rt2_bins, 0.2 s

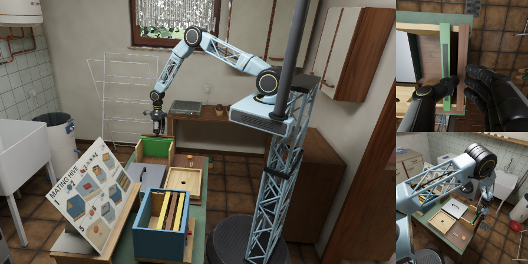R 776 101 199, 0 1 -100, 50 -86 -1, 10, tips 0 -18 175, 30 15 178, 0 16 178, -30 16 178. Camera -323 1296 1012, 48 -76 -45, -83 -56 6

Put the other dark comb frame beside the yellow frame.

0 128 128 125 128 128 128 238 128 128 128 128 128 128 128 128 128 128 128 128
